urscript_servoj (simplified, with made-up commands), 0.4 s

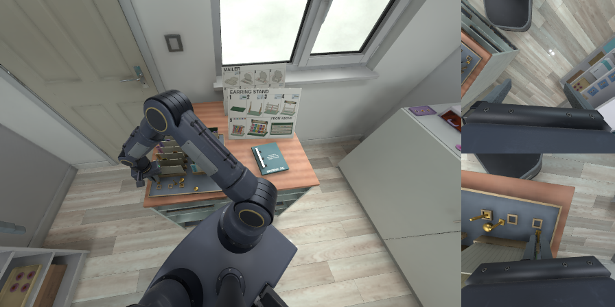R joints -20 61 -2 84 -25 45 65, 511 -23 52, 0 0 -100, 44 90 0, 8. L joints 3 19 -9 82 -17 75 -8, 471 359 300, 0 0 -100, 0 100 0, 110. Torso joints 574. Base. Head -46 56. Camera 23 -50 756, 39 -40 -83, -72 -69 0
right: servoj([-0.3574, 1.0589, -0.0322, 1.4637, -0.4318, 0.7882, 1.1278])
right: rq_move(236)
left: servoj([0.0604, 0.3292, -0.1528, 1.4384, -0.3033, 1.3158, -0.1355])
left: rq_move(0)
set_torso([0.574])
set_base([0.000, 0.000, 0.0000])
set_head([-0.8030, 0.9752])

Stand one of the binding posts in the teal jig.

right: servoj([-0.3638, 1.0355, -0.0296, 1.4722, -0.4272, 0.8043, 1.1272])
right: rq_move(255)
left: servoj([0.0604, 0.3286, -0.1528, 1.4392, -0.3033, 1.3154, -0.1354])
set_base([0.000, 0.000, 0.0005])
set_head([-0.8020, 0.9749])
